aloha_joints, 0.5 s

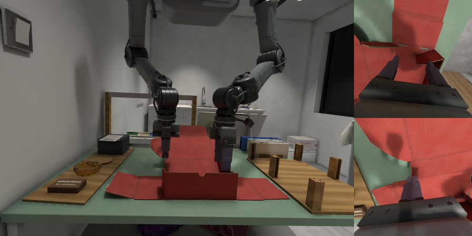R joints -27 7 -28 92 12 -68 18, 166 -121 880, -8 0 -100, 1 100 0, 2. L joints -1 15 -49 82 -22 -67 -21, 264 64 887, 2 0 -100, 100 -3 2, 71. Torso joints 742. Base. Camera 833 -132 1100, -99 7 -12, 7 100 4
[-0.019, 0.270, -0.851, 1.433, -0.384, -1.171, -0.370, 0.75, -0.474, 0.117, -0.485, 1.599, 0.215, -1.189, 0.306, 0.02, 0.742, 0.000, 0.000, 0.000]

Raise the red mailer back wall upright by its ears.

[-0.017, 0.252, -0.826, 1.395, -0.406, -1.167, -0.376, 0.76, -0.310, -0.023, -0.317, 1.438, 0.091, -1.495, 0.235, 0.00, 0.742, 0.000, 0.000, 0.000]
